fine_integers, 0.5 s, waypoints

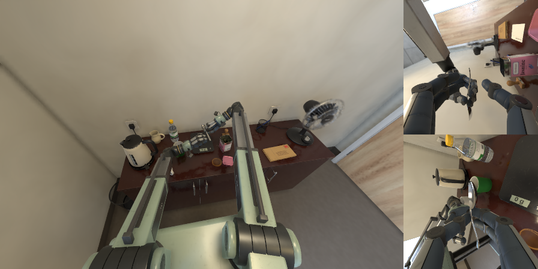R 657 -145 235, -14 82 -55, 20 -52 -83, 0, tips 0 -6 145, 12 7 147, -12 12 146. L 601 -124 209, 16 -97 17, 25 -13 -96, 39, tips 0 29 145, 12 -28 147, -12 -28 147. Camera 39 -13 870, 68 -11 -73, -16 -99 0
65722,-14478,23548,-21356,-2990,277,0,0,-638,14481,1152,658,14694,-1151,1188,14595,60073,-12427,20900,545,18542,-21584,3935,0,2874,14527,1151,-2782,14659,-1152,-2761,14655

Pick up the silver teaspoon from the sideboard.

65712,-14514,23577,-21363,-2997,245,22,0,21,14249,1151,14,14396,-1152,753,14438,60245,-15039,21566,-214,18505,-21508,2341,0,2094,14522,1152,-1848,14656,-1152,-1827,14652
